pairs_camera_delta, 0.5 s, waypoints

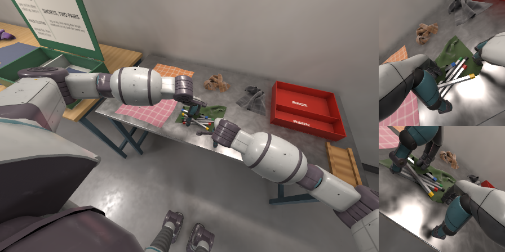R 150 55 737, 4 57 82, 26 -80 54, 90, tips 21 3 153, 29 113 154, 6 113 154. L 16 -48 760, -11 72 68, -40 60 -69, 90, tips 21 -2 153, 29 -112 155, 6 -113 154. Base. Head 24 57. Camera 672, 0 -54 -84

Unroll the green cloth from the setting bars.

R: position x=+1 y=+1 z=+2 rotation rx=-0.5 ry=+0.0 rz=+0.0 grip=-1 thumb thumb_x=+0 thumb_y=+0 thumb_z=+0 index index_x=+1 index_y=-1 index_z=+1 | L: position x=+4 y=-15 z=+19 rotation rx=+0.0 ry=+0.0 rz=-0.1 grip=-1 thumb thumb_x=+0 thumb_y=+0 thumb_z=+0 index index_x=+1 index_y=-1 index_z=+0 middle middle_x=+0 middle_y=+0 middle_z=+0 | base forward=+0 left=+0 turn_left=+0.0 | head pan=-0.1 tilt=+0.0
